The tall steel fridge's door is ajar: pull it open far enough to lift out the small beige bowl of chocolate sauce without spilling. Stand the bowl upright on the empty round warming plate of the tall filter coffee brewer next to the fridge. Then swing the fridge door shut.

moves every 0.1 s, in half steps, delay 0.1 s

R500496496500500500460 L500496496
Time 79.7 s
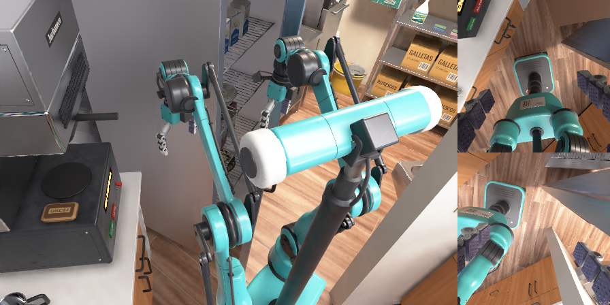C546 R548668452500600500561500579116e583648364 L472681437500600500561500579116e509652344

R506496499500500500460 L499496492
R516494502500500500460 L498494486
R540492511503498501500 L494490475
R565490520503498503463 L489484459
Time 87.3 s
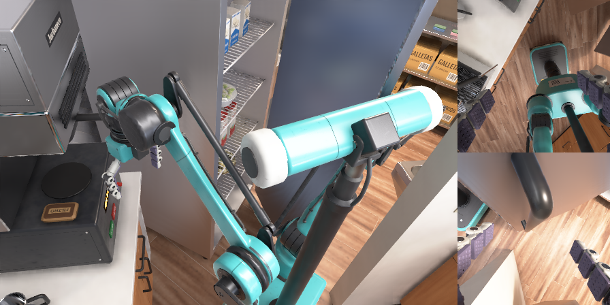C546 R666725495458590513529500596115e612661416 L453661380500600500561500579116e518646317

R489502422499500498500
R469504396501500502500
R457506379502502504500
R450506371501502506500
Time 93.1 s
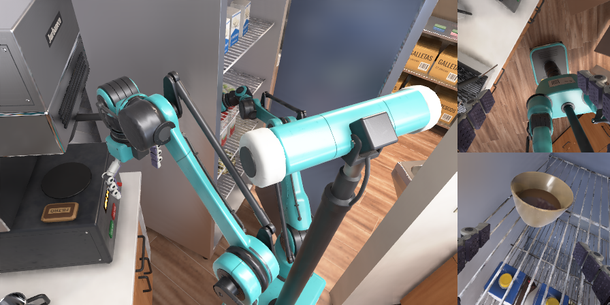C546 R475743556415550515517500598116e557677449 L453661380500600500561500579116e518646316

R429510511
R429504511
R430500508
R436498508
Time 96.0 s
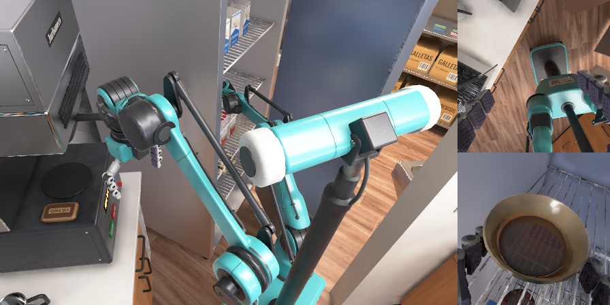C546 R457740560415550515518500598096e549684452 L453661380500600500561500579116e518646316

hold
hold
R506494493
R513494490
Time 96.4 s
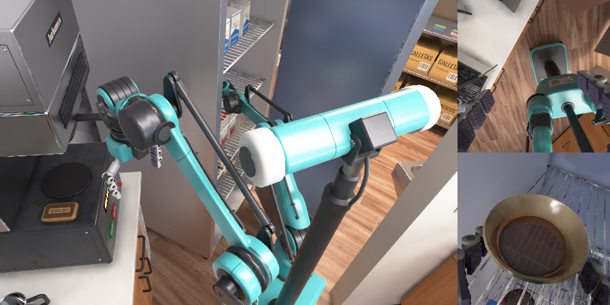C546 R458739560415550515518500598096e549684452 L453661380500600500561500579116e518646316

R527492482
R544492475
R561490465500498500500
R577488456500496500500
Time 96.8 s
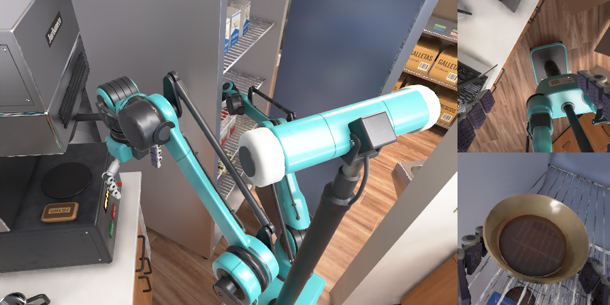C546 R462739557415550516518500598096e551681450 L453661380500600500561500579116e518646316

R593486448
R606486442500496500500
R615486438498494501500
R618484435
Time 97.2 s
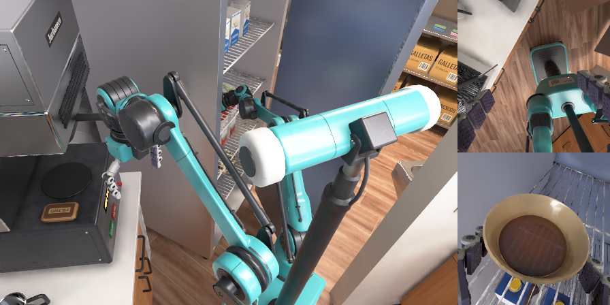C546 R478738549415550515517499599096e558672444 L453661380500600500561500579116e518646316

R618484435500494500500
R616484431499494498500
R615486427
R611486423499494498500
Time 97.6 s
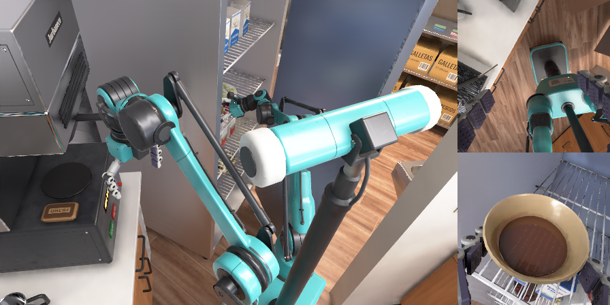C546 R497736538414550512514500599096e566663436 L453661380500600500561500579116e518646316

R606484418500494500500
R601484411500494500500
R594484404500494500500
R584484395500494500500
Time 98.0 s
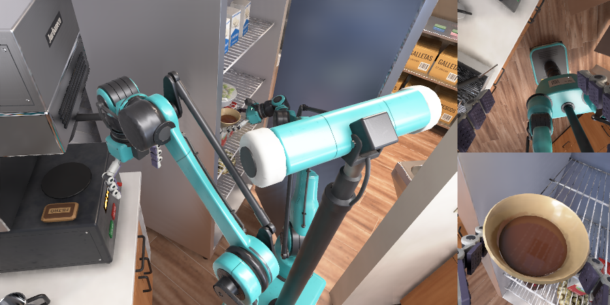C546 R515734525414550510511500599096e573657427 L453661380500600500561500579116e518646316

R564482390499492498500
R541482387
R514484383497492499500
R489486381
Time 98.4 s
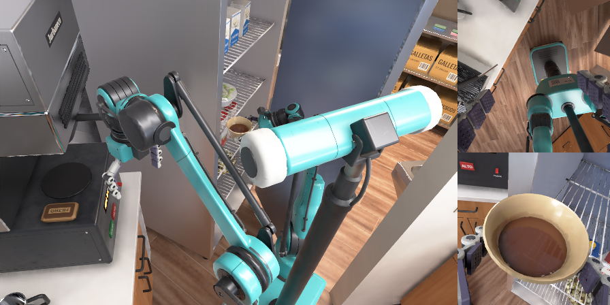C546 R525732507414550508509499600096e576651414 L453661380500600500561500579116e518646316

R463484381500492500500
R442484383
R425484391500494500500
R415484397498494501500
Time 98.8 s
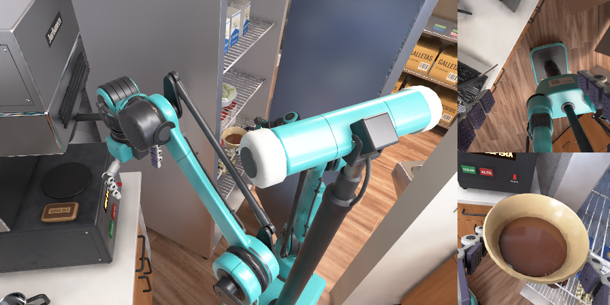C546 R519730488414551505505500600096e575647398 L453661380500600500561500579116e518646316

R404484408
R397484416501496502500
R390484425
R385484434501498502500
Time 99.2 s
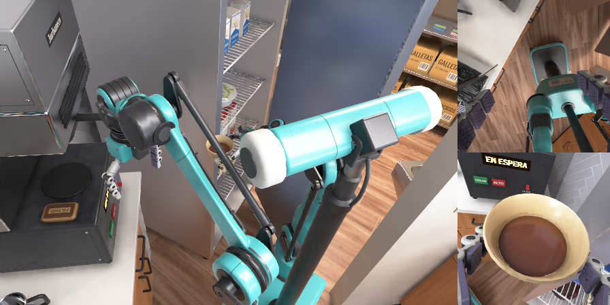C546 R502728474414551502503500600096e575646385 L453661380500600500561500579116e518646316

R381484444
R378484452
R376484459
R374484464
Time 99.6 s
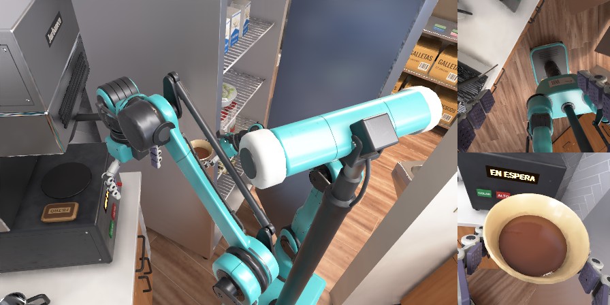C546 R482726464414551502502500600096e577646380 L453661380500600500561500579116e518646316

R373484467
R371482468
R371482468
R371484468
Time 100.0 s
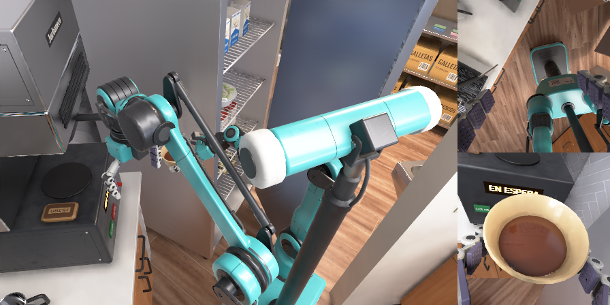C546 R461725459414551502502500600096e574646385 L453661380500600500561500579116e518646316

R371484468
R370484466501502502500
R370484466
R371484463
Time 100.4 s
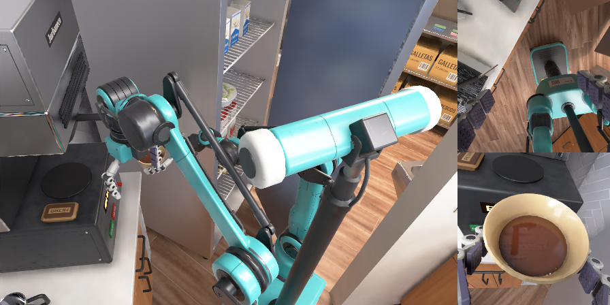C546 R439723454414551502503500600096e567646391 L453661380500600500561500579116e518646316

R371484463
R371484463
R372484465
R372484465
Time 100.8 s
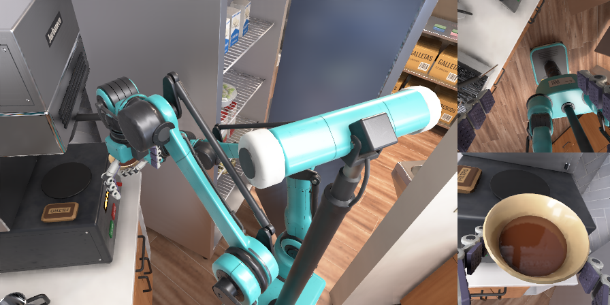C546 R417721448414550503503500600096e557648395 L453661380500600500561500579116e518646316

R372486465
R370488466
R371490468
R375494471
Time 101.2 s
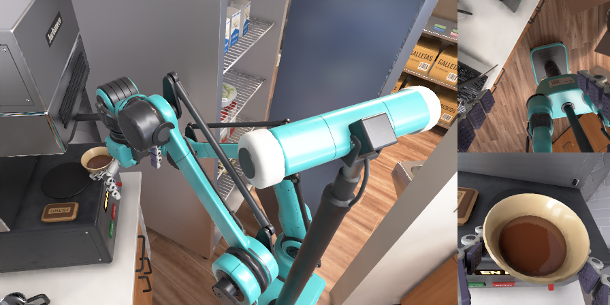C546 R396720443414551503503500600096e544653399 L453661380500600500561500579116e518646316

R384498473
R398502476
R417506479
R437508485
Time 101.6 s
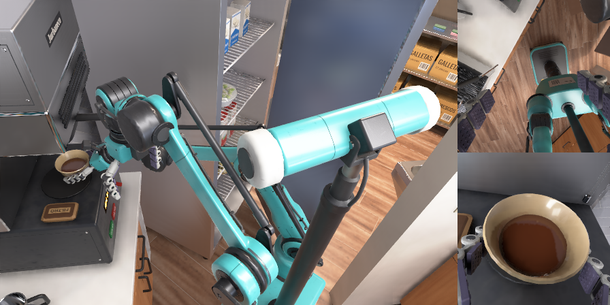C546 R376720438414551502503500600096e530660401 L453661380500600500561500579116e518646316

R457514490
R472516495
R484522498
R491524499
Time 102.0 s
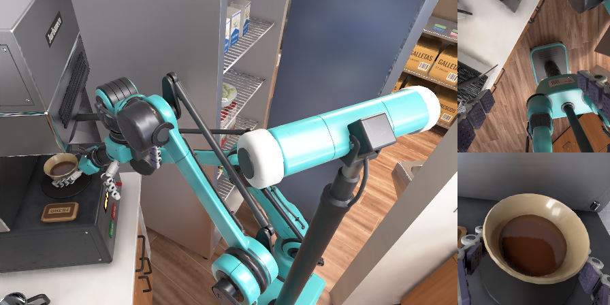C546 R368723436413550503503500600096e522665402 L453661380500600500561500579116e518646316

R496522500500502500500
R498516501
R500508500
hold
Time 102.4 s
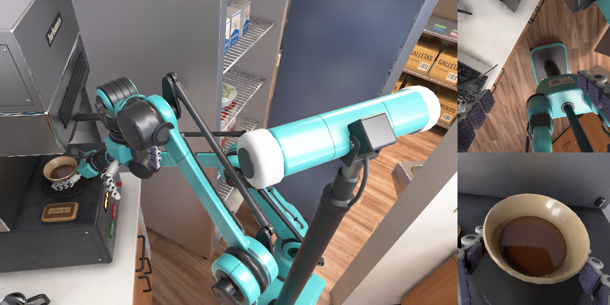C546 R367727436413550503504500600096e520667402 L453661380500600500561500579116e518646316

hold
hold
R502504499500500500520
hold
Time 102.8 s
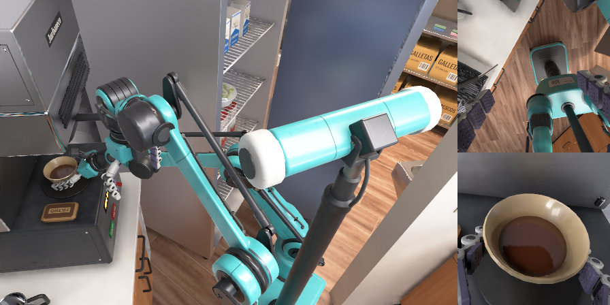C546 R367727436413550503504500600096e520668402 L453661380500600500561500579116e518646316

hold
hold
R506494499
R514494498
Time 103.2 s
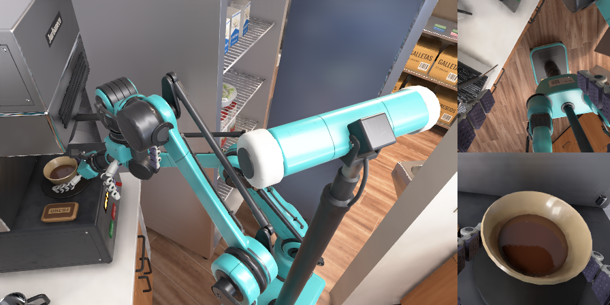C546 R367728437413550503504500600116e520668402 L453661380500600500561500579116e518646316

R530494498
R554494499
R580492499
R608486498
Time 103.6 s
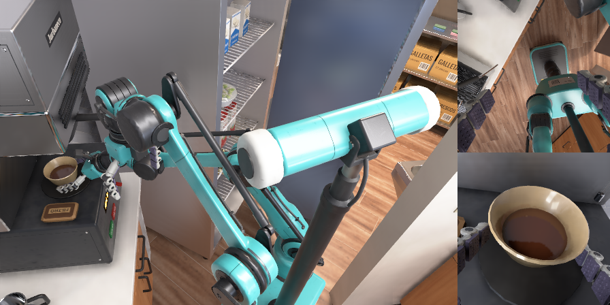C546 R372728436413550503504500600116e522665402 L453661380500600500561500579116e518646316

R626482499
R638478507500500496500
R640478517501500491500
R641476529499500487500
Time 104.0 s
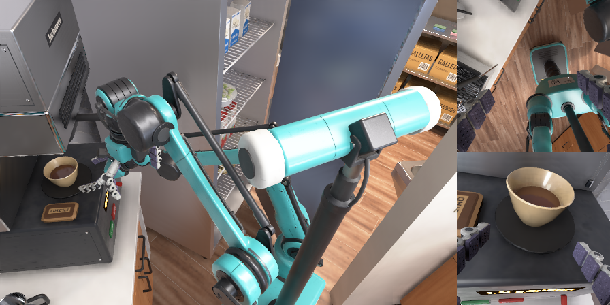C546 R392725436414550504504500600116e537656399 L453661380500600500561500579116e518646316

R640476534498500486500
R640476538499502483500
R640476538499502483500
R640476538499502483500
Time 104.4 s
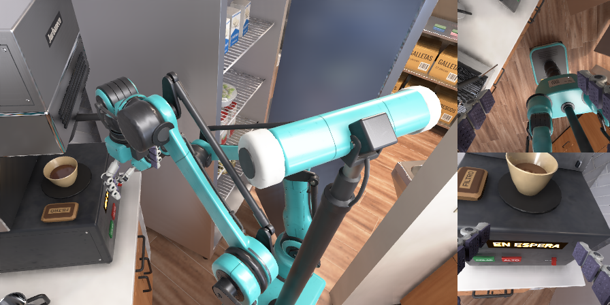C546 R415722442418557504505500600116e554649395 L453661380500600500561500579116e518646316

R640476538500502485500
R640476538500502485500
R642478537500502485500
R642478537498500486500
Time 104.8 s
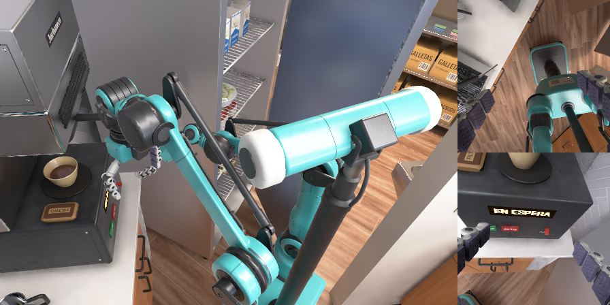C546 R439718448423564505506499600116e569646388 L453661380500600500561500579116e518646316

R641478536498500486500
R639476536498500486500
R639476536500502485500
R639478536500502485500
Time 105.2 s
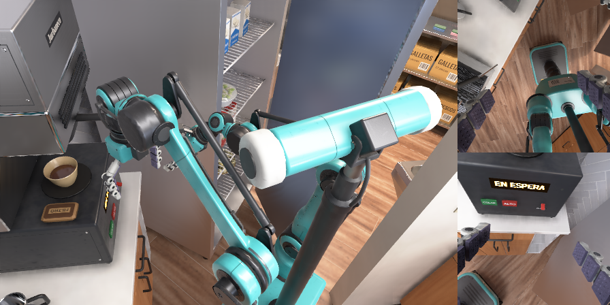C546 R462715454428570504505500600116e580646379 L453661380500600500561500579116e518646316

R641480536501502487500
R641480536499500487500
R642480537499500487500
R640478538499500487500
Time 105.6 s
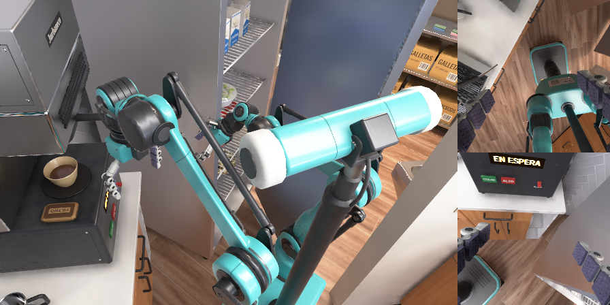C546 R485712460434575504506500600116e585648370 L453661380500600500561500579116e518646316

R640480538499500487500
R641480536499500487500
R642480533499500487500
R644480528499500487500
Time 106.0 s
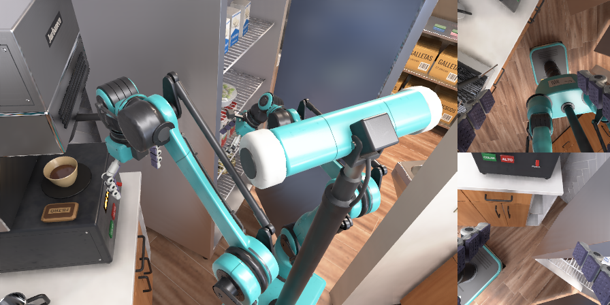C546 R509709467438579504506500600116e582649364 L453661380500600500561500579116e518646316

R645480523500500489500
R644482517500500489500
R646482512500500489500
R647482503500502489500
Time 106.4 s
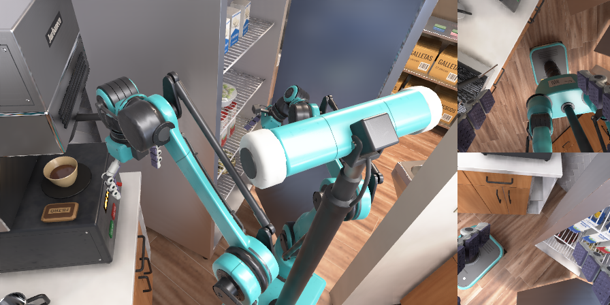C546 R532706471442582503506500600116e577649362 L453661380500600500561500579116e518646316

R646482497500504489500
R647482488498504490500
R646482481499504492500
R645484473499506492500
